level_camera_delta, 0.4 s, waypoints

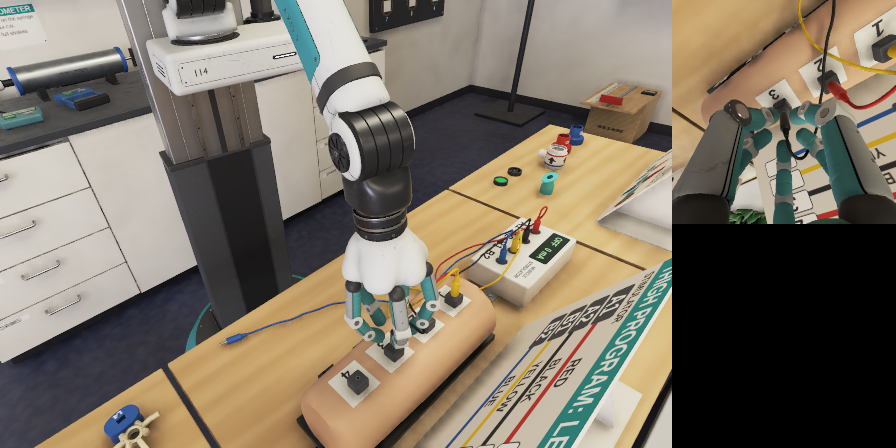R 50 420 358, 10 99 -10, 70 -14 -70, 29, tips 0 -22 146, 21 -7 146, 13 18 147, -13 18 146, -22 -6 147. Base. Camera 581, -3 58 82, 100 6 0

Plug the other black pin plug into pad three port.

R500500500500500500489t500512501i492502500m495493500r505493500l508502500 B500500500
